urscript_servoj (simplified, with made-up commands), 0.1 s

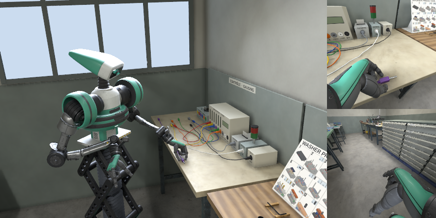R joints -29 18 -36 140 -56 -100 129, 277 -196 91, 60 0 -80, -1 -100 -1, 72, tips 15 -12 123, 15 106 124, 6 43 74, -10 40 66, -22 39 60. L joints -37 31 1 127 -3 -41 87, 361 270 15, 41 -42 -81, -71 -70 0, 14, tips 15 -27 124, 15 -68 126, 6 -44 74, -10 -40 66, -22 -39 59. Torso joints 362. Base. Camera 1146 -1100 850, -53 79 -30, 84 54 -5
right: servoj([-0.5011, 0.3057, -0.6266, 2.4449, -0.9735, -1.7433, 2.2517])
right: rq_move(64)
right: set_thumb([0.015, -0.012, 0.123])
right: set_index([0.015, 0.106, 0.124])
right: set_middle([0.006, 0.043, 0.074])
right: set_ring([-0.010, 0.040, 0.066])
right: set_little([-0.022, 0.039, 0.060])
left: servoj([-0.6429, 0.5330, 0.0190, 2.2115, -0.0536, -0.7229, 1.5256])
left: rq_move(217)
left: set_thumb([0.015, -0.027, 0.124])
left: set_index([0.015, -0.068, 0.126])
left: set_middle([0.006, -0.044, 0.074])
left: set_ring([-0.010, -0.040, 0.066])
left: set_little([-0.022, -0.039, 0.059])
set_torso([0.362])
set_base([0.000, 0.000, 0.0000])

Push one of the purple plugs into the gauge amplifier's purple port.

right: rq_move(65)
right: set_index([0.016, 0.106, 0.124])
right: set_little([-0.021, 0.039, 0.060])
left: rq_move(239)
left: set_thumb([0.015, -0.031, 0.124])
left: set_index([0.015, -0.062, 0.126])
left: set_middle([0.007, -0.043, 0.074])
left: set_little([-0.021, -0.039, 0.058])
